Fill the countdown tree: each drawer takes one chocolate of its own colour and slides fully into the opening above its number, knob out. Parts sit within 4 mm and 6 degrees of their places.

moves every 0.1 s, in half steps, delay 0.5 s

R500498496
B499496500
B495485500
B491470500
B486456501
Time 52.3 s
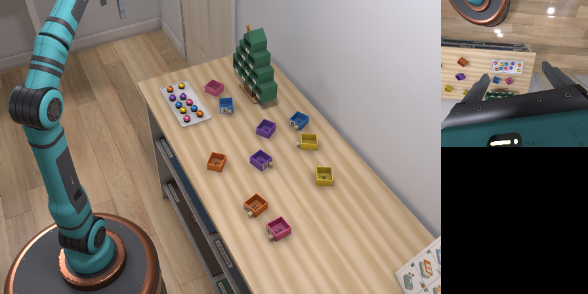C546 R399720621500600500433500574110

B483446501
R498498498 B482441501
B482442500
B484447501
B487457501
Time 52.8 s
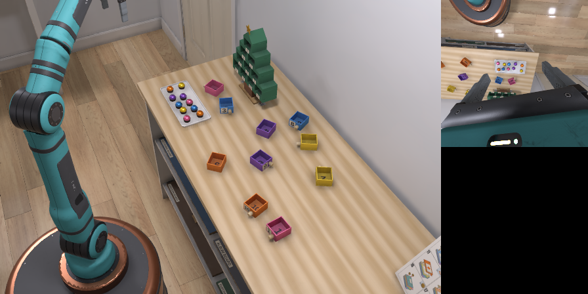C546 R403720611500600500433500574110

R498498500 B491469500
B495485500
hold
hold
hold
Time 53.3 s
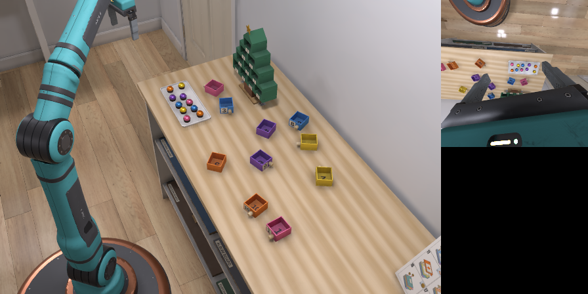C546 R415720585500600500432500574110

hold
hold
hold
hold
R506512503500488500460
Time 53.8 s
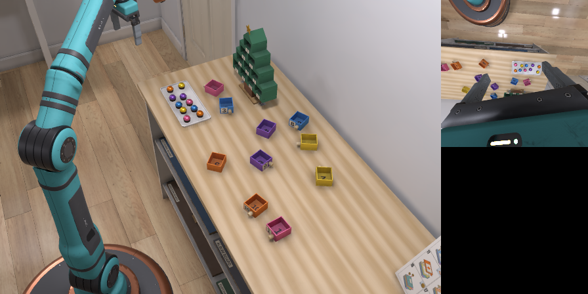C546 R416720582500600500432500574110

R513530512500474500460
R525562529500454500460
R535590543500438500460
R544614554500428500475
R549626558500424500500
R549632562502424500500
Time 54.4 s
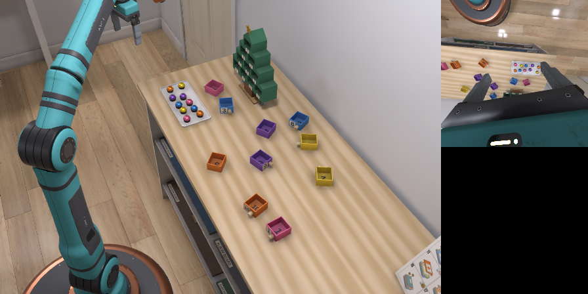C546 R417722583500600500428500569083

R551632563502424500500
R551634563502424500500
R553634563502424498500
R551632561502424498500
R551632561502424500500
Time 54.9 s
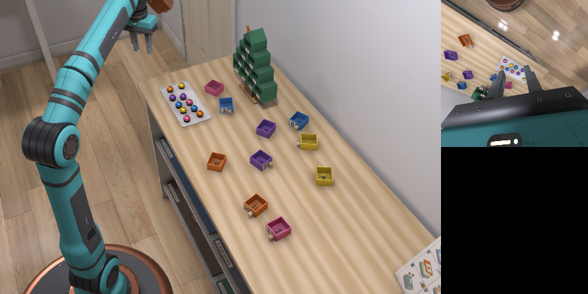C546 R427747595500600499403500522039

R551630561500424500500
R551632563500422500500
R551632565502422500500
R551630563502424500500
R549626558502428500500
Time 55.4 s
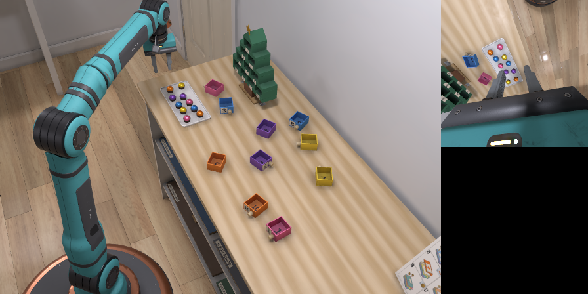C546 R438778610500600500407500463039

R544614552500434500500
R533586540500448500500
R523556527500466500500
R511526511502484498500
hold
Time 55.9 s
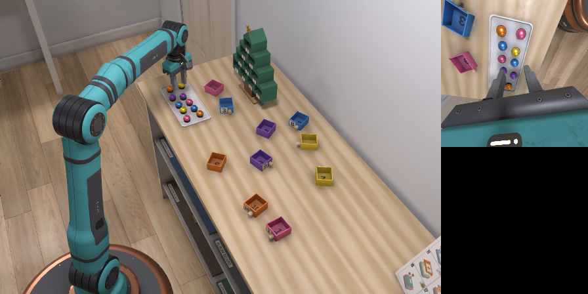C546 R450809625500600500444500417039

hold
R500496498500500500500
hold
hold
hold
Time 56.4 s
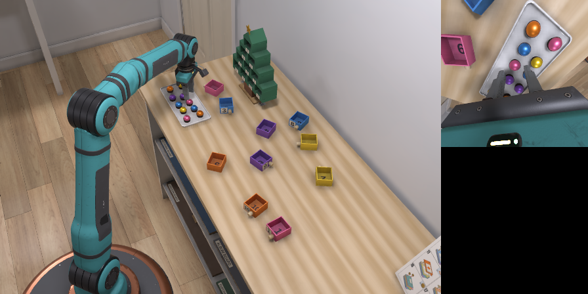C546 R455822631500600500467500406039

hold
R498496496
R498494496
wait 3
R500514498
R498530498
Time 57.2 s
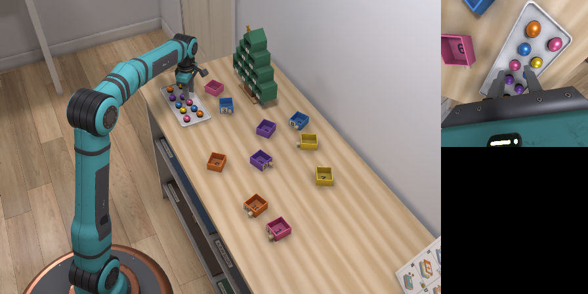C546 R455821631500600500467500406039

R498542498
R498540498
R500530498
R500520498
hold
hold
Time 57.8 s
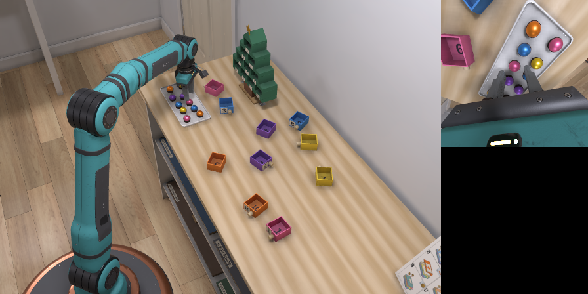C546 R455825631500600500467500406039

hold
R500496498500500500497
hold
R500498498500500500497
hold
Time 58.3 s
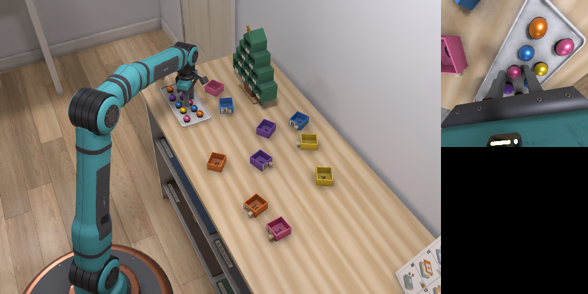C546 R455831631500600500467500406039

R500498498502500500497
hold
R500496498500500500497
hold
R498496498500500500497
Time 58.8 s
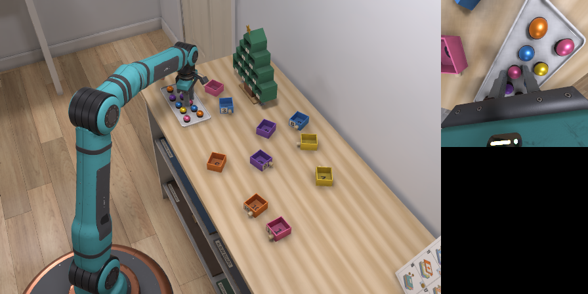C546 R455831631500600500467500406034

hold
hold
R500498498
hold
hold
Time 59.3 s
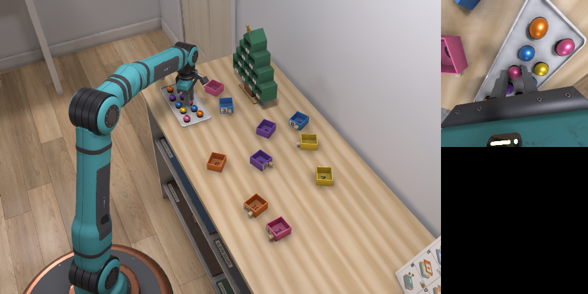C546 R455831631500600500467500406029

hold
R502482500500496500500
R509468505500488500500
R529454524500464500500
R551454542500436500500
R567454559500406500500
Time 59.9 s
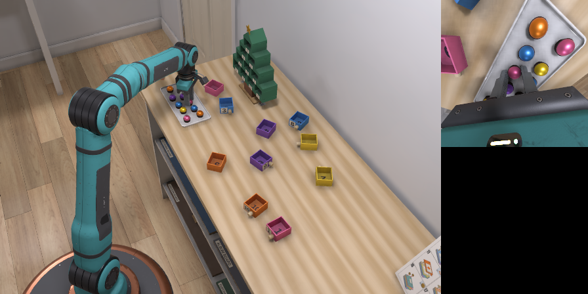C546 R455831631500600500467500406029

R573454563500388500500
R577464564500380500500
R577480566500382500500
R566500556500406500500
R551508544500436498500
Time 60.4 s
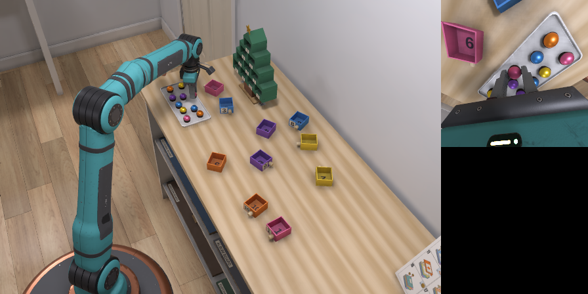C546 R462823638500600500502500400029

R528508521500468498500
R511500509
hold
R500496498
hold
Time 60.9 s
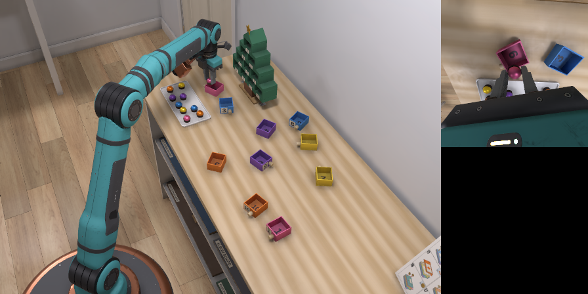C546 R478819651499600500573501432029

R500500498
R500514498
R500532498
R500544498
R500544498
R498534498
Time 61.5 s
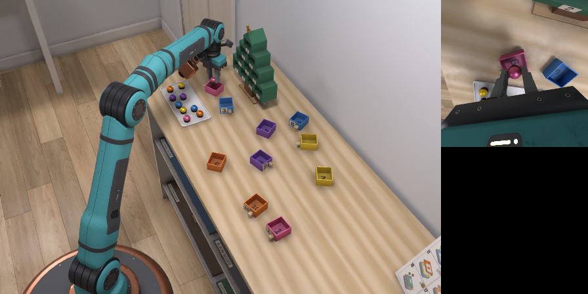C546 R480820653500600500577500436029

R498526496
R500514498
R500506498500500500504
hold
hold
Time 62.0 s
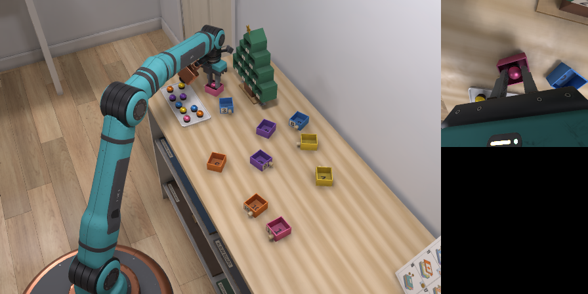C546 R480829653500600500576500436029

hold
R500480498
R500464498502502500500
R498450498502508498500
R496450500504520497497
R489458505507546491500
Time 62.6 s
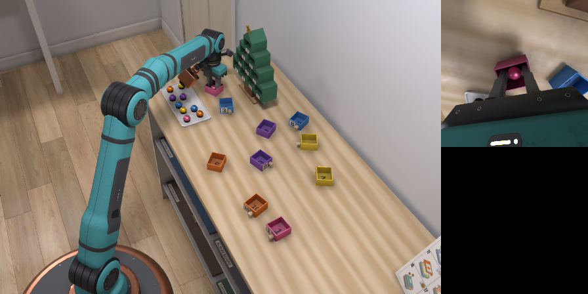C546 R480831653500600500576500436033

R483470508512572485500
R479482510512592481500
R477490509511602477500
R477494509507606475500
R477496507503608474497
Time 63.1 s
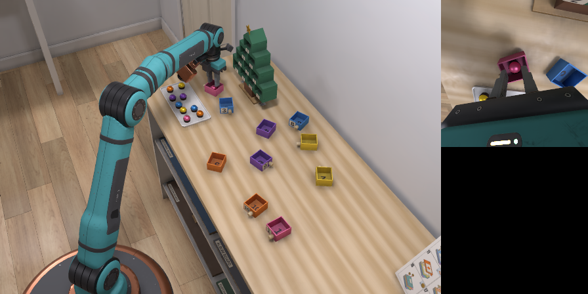C546 R479823653502600502568500427030

R475500505499606474500
R473500503495604475500
R471502503494584481500
R473502505494558487500
R482500502497530494500
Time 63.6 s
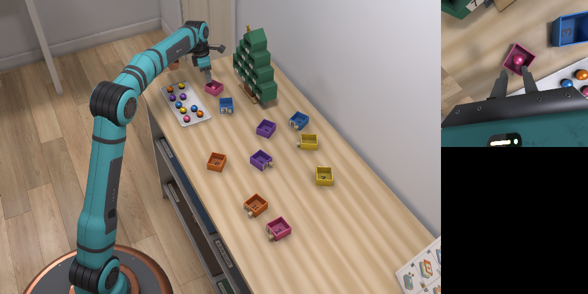C546 R474821656522598499497500400030

hold
hold
hold
R498496498
hold
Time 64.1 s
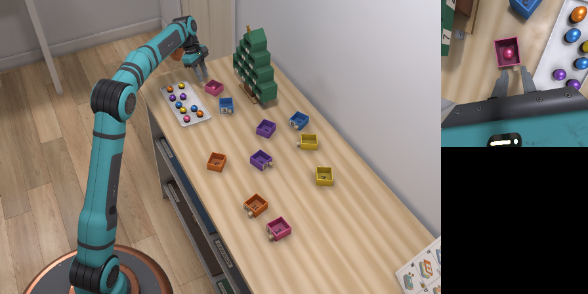C546 R468822657529593479442500419027

hold
R502516496500502500500
R505534495500504500500
R507548495
R507544495500504500500
R505532495
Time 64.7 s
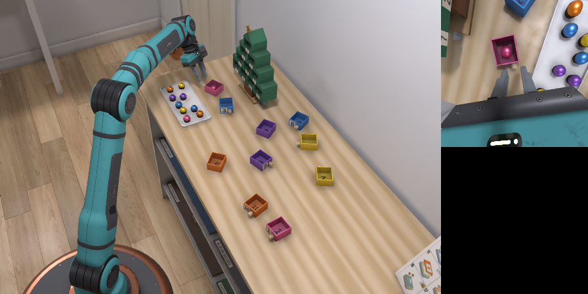C546 R468822657529593479441500419027

R503520494
R502508496
R500504496
hold
R500498498500500500473
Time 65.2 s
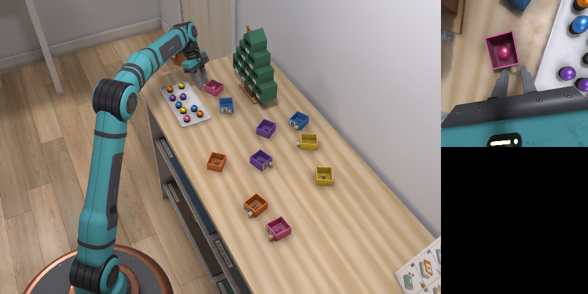C546 R469831657528593478439500421027

R500496498
hold
hold
hold
hold
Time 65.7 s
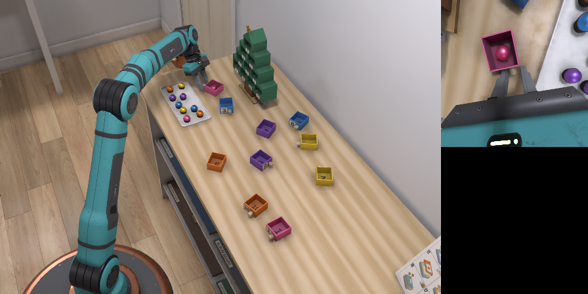C546 R469832656528593478439500421017

R500488496500498500500
R505476493
R514456482498492502500
R524440469494486503500
R538420452492476503500
R545408443490470503500
R552400438490468503500
R554400436492468501500
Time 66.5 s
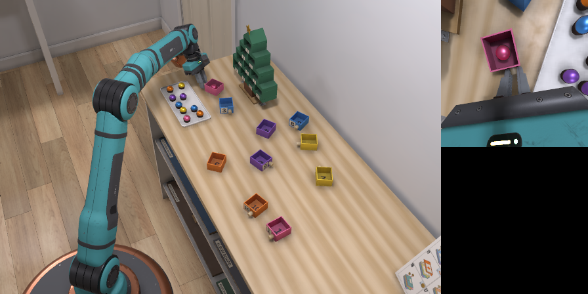C546 R470829656528593478440499420012

R556402438498468498500
R554404440505466495500
R549414447509468493500
R542426457511470493500
R530446469509478495500
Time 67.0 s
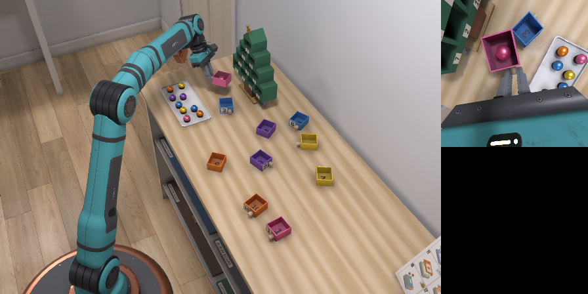C546 R480810644531593478459492409012

R519464478506486497500
R509482489504494498500
hold
hold
hold
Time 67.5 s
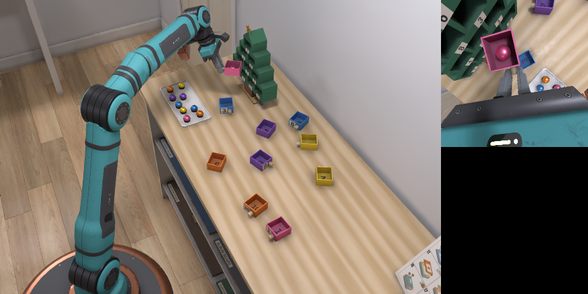C546 R490792633538592492482498402012

R498488496498492500500
R499478494494484499500
R497468494490470497500
R497464494487462494500
R498464496491456493500
R500462498497454494500
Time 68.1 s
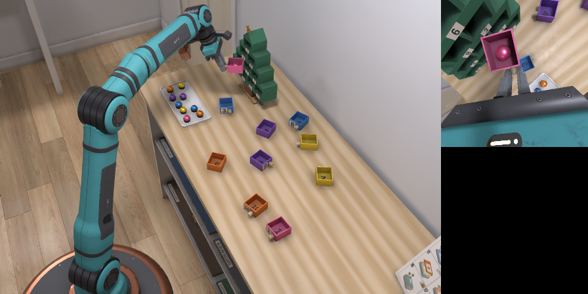C546 R492790632539592494485500401012

R502462500507456495500
R503460504512458497500
R511466507512468499500
R517472510510480501500
R521482511506490501500
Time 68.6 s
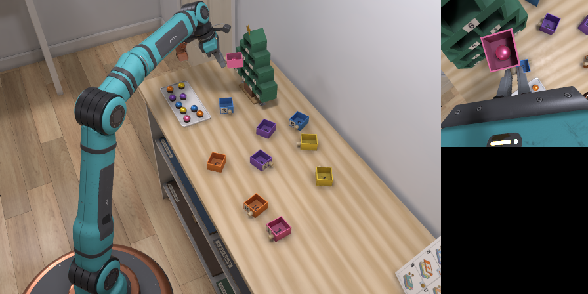C546 R491784632543590498511493401012

R521490509
R516494504
hold
hold
hold
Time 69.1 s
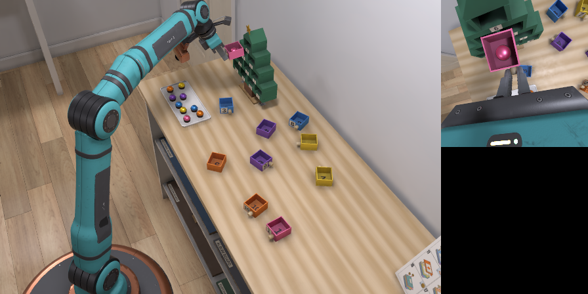C546 R493777633542589515536499407012

R504498500502502500500
R511498505502504500500
R513498506
R511498505
R506500503500502498500
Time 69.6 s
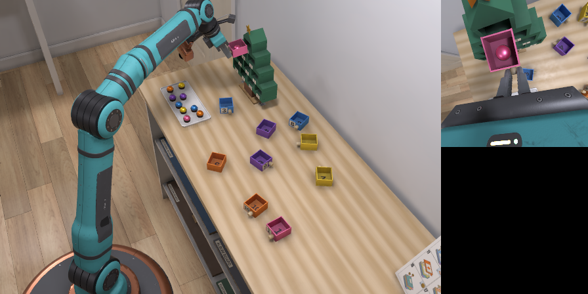C546 R496776635542589517537500407012

R503502504
R505500505500500500500
R512496503500496502500
R520488498500490500500
R529484497502486496500
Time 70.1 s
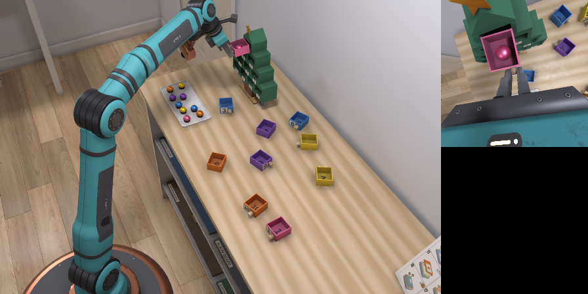C546 R498777636542589516535501406012

R530484500505490491500
R528488505505496489500
R525494509506500487500
R525496509506500487500
R525498509508500487500
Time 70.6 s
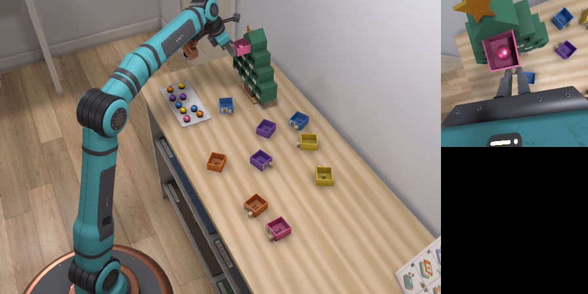C546 R501776637542589518539500408012

R525496509507500489500
R525498509505500489500
R523496509505500491500
R519498506
R516496504502500496500
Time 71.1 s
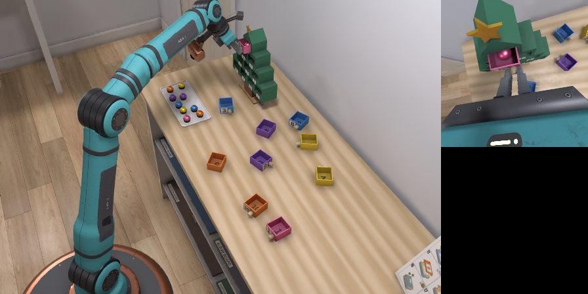C546 R507775639550584523541501409012

R512498501
R508498501
R504496498500500500500
hold
hold
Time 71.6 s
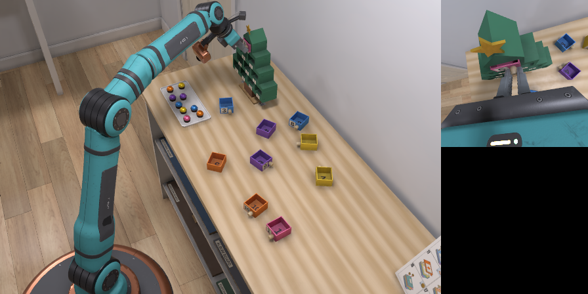C546 R512775642555580526541501409012

R500498498
hold
R500498498500500500516
hold
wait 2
R498496496
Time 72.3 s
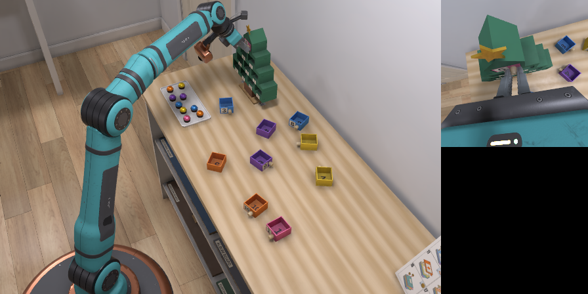C546 R513775642555580526541501409012

R485494490
R470494484
R451506476500504504500
R439524470497510510500
R420558460491522521500
R405586454488532533512
R389608452489540541500
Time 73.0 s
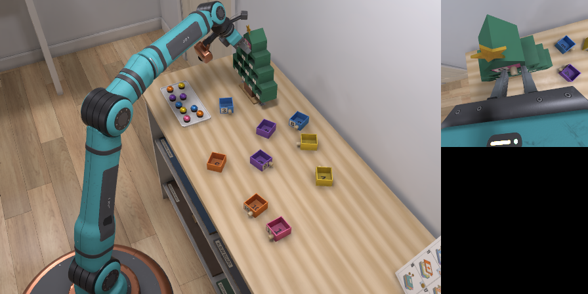C546 R512775642555580525541501409028

R383614450490544545500
R381616449492546549500
R381616451494548550500
R386610456498546550500
R394600461501542544500
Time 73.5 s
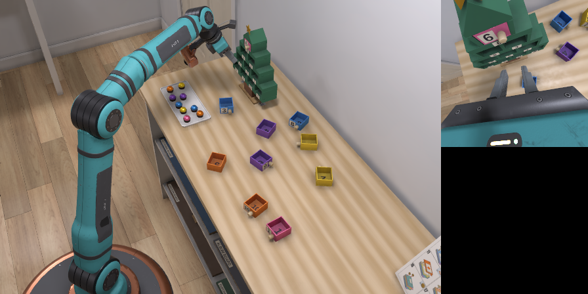C546 R495787634546588514528501404040

R419576470504532535500
R444550479503522525500
R471524488
hold
hold
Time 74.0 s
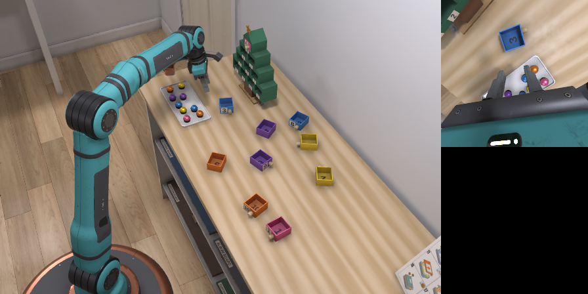C546 R469813624514599500492501400040

hold
R500514498
R500530498
R500542498
R500538498
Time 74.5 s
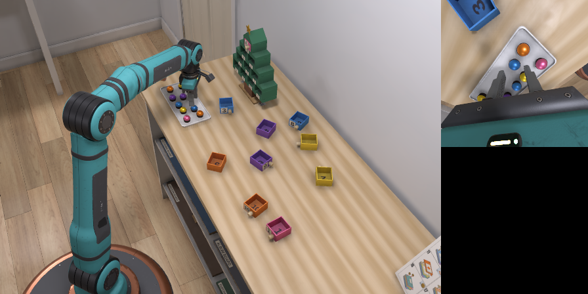C546 R460822621500600500479500402040

R500528498
R500518496
hold
R500502498
hold
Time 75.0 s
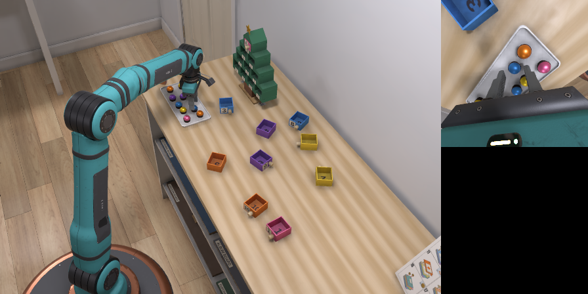C546 R460828621500600500479500402040

R500498498500500500497
hold
hold
R500496498500500500497
hold
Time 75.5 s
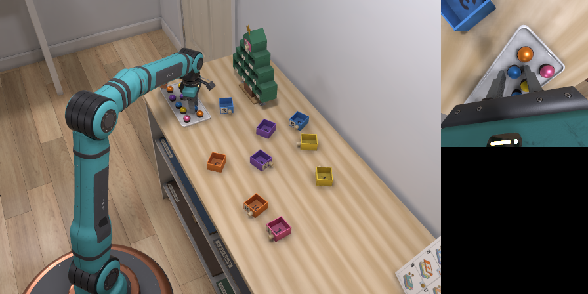C546 R460831621500600500479500402040

R500498498500500500497
hold
R500498498502500500497
hold
R498496498500500500497
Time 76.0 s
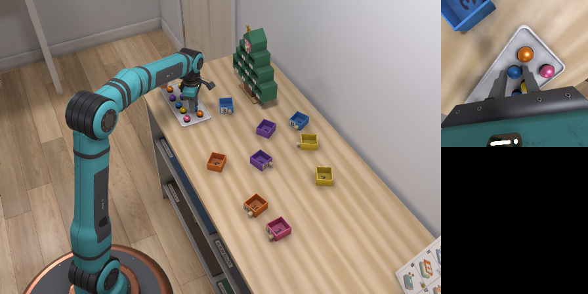C546 R460831621500600500479500402034

hold
hold
hold
hold
R502486498
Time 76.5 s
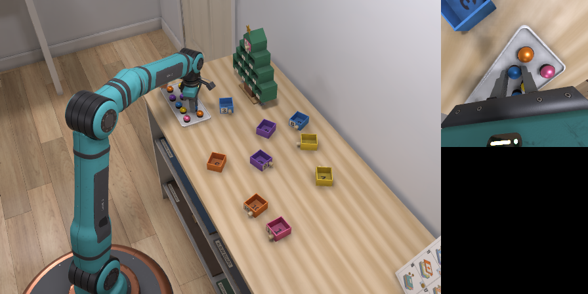C546 R460831621500600500479500402029

R508472497502496500500
R542452501502488500500
R580442504500478500500
R626446511500468500500
R645462514500464500500
R634482510500468500500
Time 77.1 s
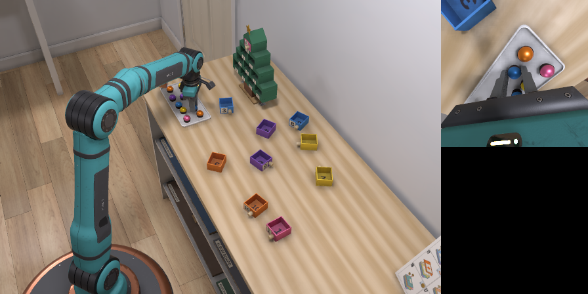C546 R460829621500600500480500402029

R600496506500476498500
R554500503
R522498499
hold
hold
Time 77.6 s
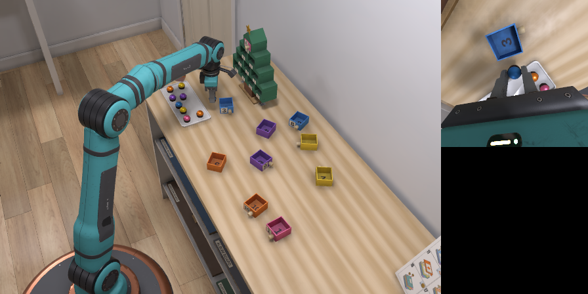C546 R485820624499600500502500400029

hold
hold
hold
R500514498
R500532498
R500546498
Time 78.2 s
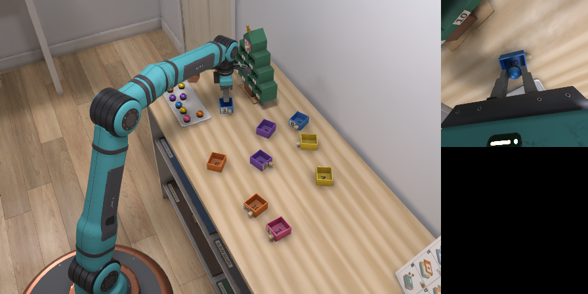C546 R492820624500600500507500400029

R500544500
R498534498
R498524498500498500500
R500512498
R500506498500500502504
hold
